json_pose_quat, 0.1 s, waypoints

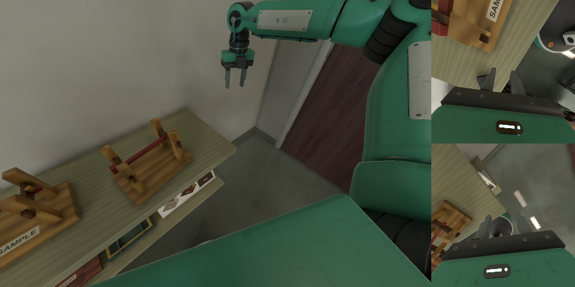R 661 -270 273, 0 0 -100, -4 -100 0, 52. L 232 624 148, 4 -6 -100, -76 -65 0, 32. Base. Camera 128 -22 549, 64 -20 -74, -30 -96 0
{"right": {"position": [0.661, -0.270, 0.273], "rotation": [0.001, -1.000, 0.018, -0.002], "gripper": 0.052}, "left": {"position": [0.232, 0.624, 0.148], "rotation": [0.016, 0.909, -0.416, 0.031], "gripper": 0.032}, "base": [0.000, 0.000, 0.000]}

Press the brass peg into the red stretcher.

{"right": {"position": [0.661, -0.271, 0.272], "rotation": [0.001, -1.000, 0.018, 0.000]}, "left": {"position": [0.217, 0.701, 0.118], "rotation": [0.009, 0.912, -0.410, 0.021]}}
